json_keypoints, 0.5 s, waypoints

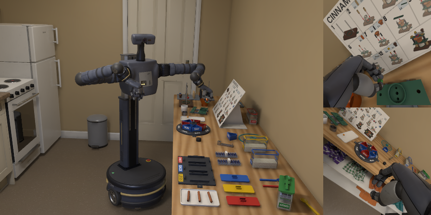R 480 -340 233, 2 6 -100, 62 78 6, 15, tips 15 32 124, 23 62 126, 7 62 125, -10 40 66, -22 39 59. L 452 363 94, 2 3 -100, -59 -80 -4, 5, tips 15 -36 124, 24 -54 126, 6 -57 125, -10 -42 57, -22 -41 52. Base. Camera 1991 -1411 744, -73 62 -29, 64 77 3
{"right": {"points": [477.2, -347.3, 352.6, 468.8, -354.1, 231.8, 490.5, -326.8, 233.8], "thumb": [14.6, 31.9, 124.4], "index": [23.5, 61.8, 125.9], "middle": [6.6, 61.8, 125.2], "ring": [-10.0, 39.9, 65.7], "little": [-21.7, 38.9, 59.4]}, "left": {"points": [449.3, 359.6, 213.5, 444.8, 352.9, 93.1, 459.7, 373.1, 94.1], "thumb": [14.7, -35.5, 124.1], "index": [23.9, -54.4, 126.0], "middle": [6.2, -56.9, 125.1], "ring": [-10.4, -42.1, 57.0], "little": [-21.8, -41.4, 52.1]}, "base": [0.0, 0.0, 0.000]}

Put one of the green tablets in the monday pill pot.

{"right": {"points": [477.2, -347.4, 352.7, 468.5, -354.4, 231.9, 490.6, -326.6, 234.0], "index": [23.4, 61.8, 125.9], "middle": [6.6, 61.9, 125.1], "ring": [-10.0, 40.0, 65.9], "little": [-21.5, 38.9, 59.4]}, "left": {"points": [527.2, 172.1, 212.9, 522.4, 168.6, 92.6, 538.2, 180.8, 93.3], "thumb": [15.7, -42.9, 121.9], "index": [23.2, -50.0, 124.8], "middle": [6.1, -54.3, 123.8], "ring": [-10.6, -42.3, 56.7], "little": [-21.2, -40.6, 52.7]}, "base": [0.0, 0.0, -0.001]}
